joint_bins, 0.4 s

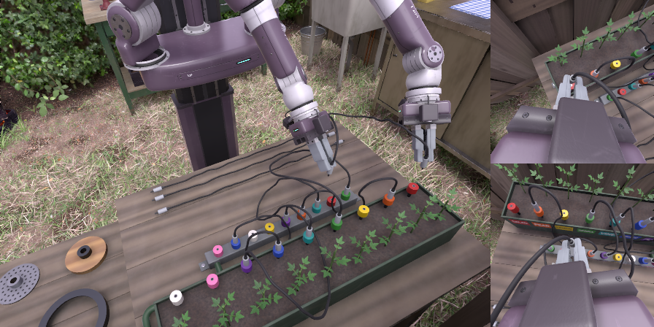R joints -42 39 42 71 -110 26 128, 529 114 186, 70 7 -71, 26 -95 15, 11. L joints 23 36 53 46 -112 -33 64, 630 306 210, 61 -29 -74, -56 -82 -13, 11. Torso joints 867. Base. Camera 920 -247 706, -66 25 -70, 42 91 -6

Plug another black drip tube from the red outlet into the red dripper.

125 173 137 76 124 122 164 0 133 165 108 117 128 115 147 0 128 128 128 128
